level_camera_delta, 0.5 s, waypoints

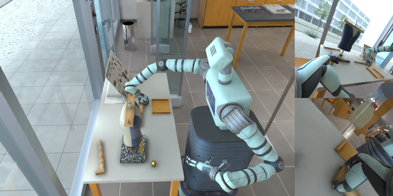R -38 1126 1281, 0 100 0, 100 0 0, 31, tips 13 8 104, 13 68 105, 5 36 59. L 270 990 687, 1 34 94, 100 -1 0, 81, tips 12 25 95, 18 -103 95, 3 -104 96. Base. Camera 1142, -1 64 77, 100 1 0

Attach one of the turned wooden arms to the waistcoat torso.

R500470500500500500486t501512499i501488499m500500496 L500500500t500500499i500500500m500501500 B500500500
